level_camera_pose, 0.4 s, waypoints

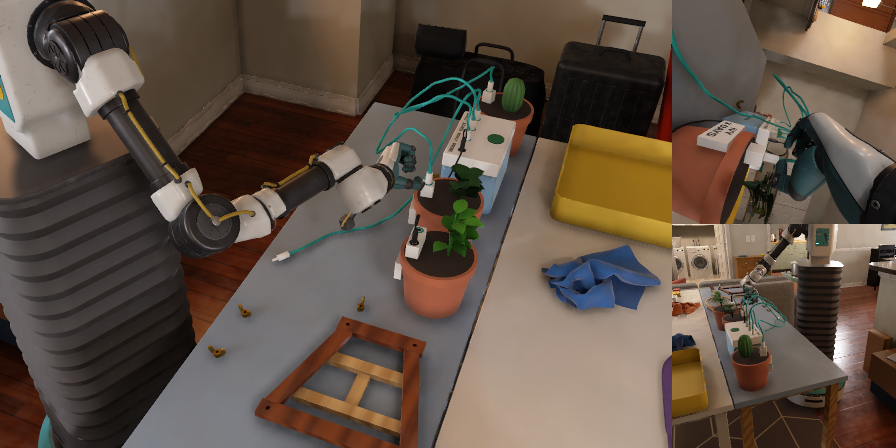R 195 860 1225, 87 38 33, -30 -14 95, 10, tips 17 29 107, 18 65 108, 6 44 75, -10 40 66, -21 39 59. Base. Camera 1844, 1 63 77, 100 -2 0
R549715556587538533470486595010t500500500i500500500m500500500r500500500l500500500 B500500500

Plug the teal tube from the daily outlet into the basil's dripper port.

R549715556587538533470486595009t500501500
